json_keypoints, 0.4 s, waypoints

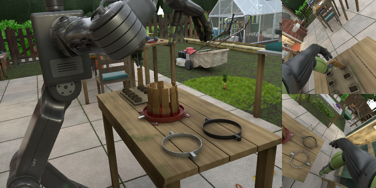R 378 -331 1186, 0 0 -100, 100 0 0, 96, tips 15 -12 123, 21 106 124, 4 106 125, -13 107 122, -28 104 102. L 533 491 941, 0 3 -100, -1 -100 -3, 18, tips 15 -30 124, 23 -63 125, 6 -63 125, -10 -40 66, -21 -39 59. Base. Camera -54 -1004 1286, 34 88 -32, 92 -38 -8
{"right": {"points": [378.1, -330.7, 1306.5, 319.9, -330.8, 1186.6, 435.9, -330.8, 1186.4], "thumb": [15.0, -12.0, 123.1], "index": [21.1, 105.6, 124.2], "middle": [4.0, 106.3, 125.3], "ring": [-12.5, 106.7, 121.6], "little": [-28.1, 104.4, 102.2]}, "left": {"points": [533.6, 486.5, 1061.3, 533.4, 471.7, 940.7, 533.6, 509.4, 942.0], "thumb": [14.9, -30.3, 124.5], "index": [23.3, -62.8, 125.2], "middle": [5.9, -63.2, 125.4], "ring": [-9.7, -40.4, 66.0], "little": [-21.1, -39.3, 59.5]}, "base": [0.0, 0.0, 0.000]}

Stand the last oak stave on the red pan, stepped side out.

{"right": {"points": [377.9, -331.5, 1306.1, 319.8, -331.6, 1186.1, 435.8, -331.6, 1186.1]}, "left": {"points": [533.1, 485.9, 1025.2, 533.2, 471.6, 904.5, 533.6, 509.7, 906.0], "thumb": [14.6, -29.7, 124.3], "index": [23.4, -63.2, 125.3], "middle": [5.9, -63.6, 124.9], "ring": [-9.8, -40.6, 65.5], "little": [-20.9, -39.3, 59.5]}, "base": [-0.8, 0.9, 0.000]}
